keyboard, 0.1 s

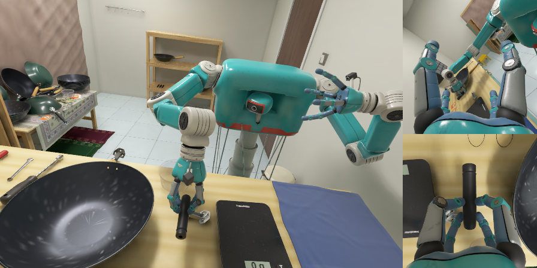R 7 408 357, -3 93 -35, -67 24 70, 29, tips 0 -21 121, 21 0 122, 0 22 122, -23 0 122. L 360 160 602, -96 7 29, 29 4 96, 126, tips 0 73 123, 73 0 123, 0 -73 123, -73 0 123. Camera 498, 6 48 87, 99 -12 0

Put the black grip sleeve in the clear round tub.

R> a2 r5 w11 i2 q1 x15
